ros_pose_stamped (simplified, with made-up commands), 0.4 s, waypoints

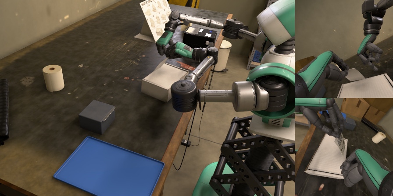R 583 -123 136, -25 -2 -97, 31 95 -10, 0, tips 21 44 80, 18 48 125, 6 44 74, -10 40 66, -22 38 60. L 534 -26 197, 71 -5 -70, -70 -14 -70, 0, tips 15 -38 124, 24 -47 125, 6 -52 125, -10 -42 56, -22 -42 51. Base. Camera 117 1039 748, 36 -73 -59, -88 -48 5
right_pose: {position: {x: 0.5829, y: -0.1232, z: 0.1357}, orientation: {x: -0.161, y: -0.978, z: 0.031, w: 0.125}}
right_gripper: {position: 0.0000}
right_thumb: {thumb_x: 0.0212, thumb_y: 0.0439, thumb_z: 0.0804}
right_index: {index_x: 0.0177, index_y: 0.0476, index_z: 0.1245}
right_middle: {middle_x: 0.0060, middle_y: 0.0438, middle_z: 0.0742}
right_ring: {ring_x: -0.0103, ring_y: 0.0403, ring_z: 0.0662}
right_little: {little_x: -0.0222, little_y: 0.0385, little_z: 0.0601}
left_pose: {position: {x: 0.5343, y: -0.0255, z: 0.1974}, orientation: {x: -0.690, y: 0.613, z: -0.306, w: 0.234}}
left_gripper: {position: 0.0000}
left_thumb: {thumb_x: 0.0146, thumb_y: -0.0382, thumb_z: 0.1239}
left_index: {index_x: 0.0239, index_y: -0.0470, index_z: 0.1246}
left_middle: {middle_x: 0.0061, middle_y: -0.0523, middle_z: 0.1250}
left_ring: {ring_x: -0.0098, ring_y: -0.0424, ring_z: 0.0561}
left_little: {little_x: -0.0216, little_y: -0.0417, little_z: 0.0512}
base: {forward: 0.0000, left: 0.0000, turn_left: 0.000}

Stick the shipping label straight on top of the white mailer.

right_pose: {position: {x: 0.5836, y: -0.1235, z: 0.1356}, orientation: {x: -0.165, y: -0.978, z: 0.030, w: 0.126}}
right_thumb: {thumb_x: 0.0209, thumb_y: 0.0439, thumb_z: 0.0807}
right_index: {index_x: 0.0173, index_y: 0.0483, index_z: 0.1243}
right_middle: {middle_x: 0.0060, middle_y: 0.0438, middle_z: 0.0741}
right_little: {little_x: -0.0221, little_y: 0.0385, little_z: 0.0600}
left_pose: {position: {x: 0.5321, y: -0.0269, z: 0.1920}, orientation: {x: -0.714, y: 0.585, z: -0.317, w: 0.219}}
left_gripper: {position: 0.0009}
left_thumb: {thumb_x: 0.0163, thumb_y: -0.0481, thumb_z: 0.1208}
left_index: {index_x: 0.0216, index_y: -0.0410, index_z: 0.1220}
left_middle: {middle_x: 0.0058, middle_y: -0.0484, middle_z: 0.1231}
left_ring: {ring_x: -0.0099, ring_y: -0.0426, ring_z: 0.0558}
left_little: {little_x: -0.0212, little_y: -0.0417, little_z: 0.0512}
base: {forward: -0.0001, left: -0.0003, turn_left: 0.000}
